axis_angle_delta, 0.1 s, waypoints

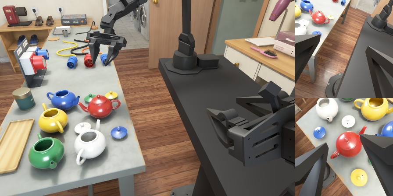R 484 -196 1001, 29 64 -71, 91 -41 1, 46. L 232 235 1089, 24 -90 -35, -96 -28 5, 66. Camera 409 472 1289, -13 -82 -56, -99 14 1

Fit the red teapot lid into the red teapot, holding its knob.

done
